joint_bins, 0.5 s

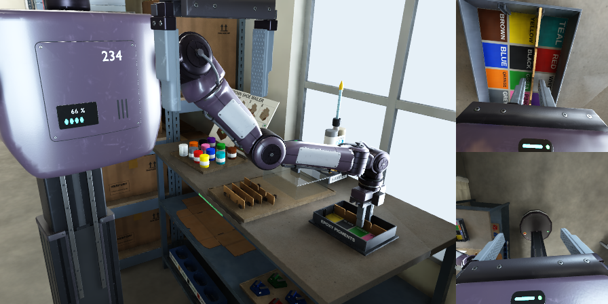R joints 164 -4 -137 89 -30 74 -166, 443 27 540, 0 0 -100, 0 -100 0, 110. L joints 18 34 62 45 4 -83 104, 294 735 32, 1 -1 -100, 10 99 -1, 24. Torso joints 814. Base. Camera 730 -206 608, -71 61 -35, 65 76 1

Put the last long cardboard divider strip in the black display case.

128 128 128 128 128 128 128 255 124 123 129 149 130 113 125 56 128 128 128 128
